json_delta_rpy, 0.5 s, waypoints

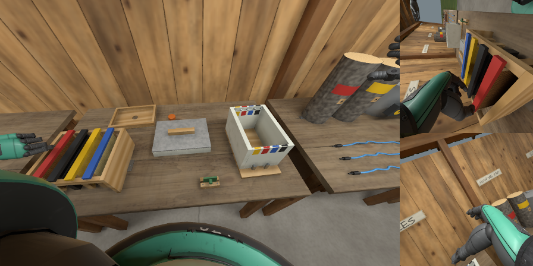R 446 -319 484, 65 74 -20, 75 -57 34, 96, tips 15 -12 123, 21 106 124, 4 106 125, -13 107 122, -28 104 102. L 269 632 188, 69 19 -69, -26 96 1, 22, tips 15 -21 124, 15 -72 125, 6 -44 75, -10 -41 66, -22 -39 60. Base. Head 10 47. Camera 86 14 587, 65 12 -75, 17 -99 0

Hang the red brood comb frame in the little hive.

{"right": {"position": {"x": 0.0, "y": -0.1, "z": 0.0}}, "left": {"position": {"x": 0.7, "y": -3.3, "z": -39.9}, "rotation": {"roll": 0.0, "pitch": 0.4, "yaw": -0.4}, "grip": 0.15, "thumb": {"thumb_x": 0.0, "thumb_y": -5.0, "thumb_z": 0.0}, "index": {"index_x": 0.0, "index_y": 4.2, "index_z": 0.0}, "middle": {"middle_x": -0.3, "middle_y": 0.2, "middle_z": -0.2}, "ring": {"ring_x": -0.1, "ring_y": 0.8, "ring_z": -0.2}, "little": {"little_x": 0.4, "little_y": -0.7, "little_z": -0.4}}, "base": {"forward": 0.1, "left": -0.1, "turn_left": 0.0}}
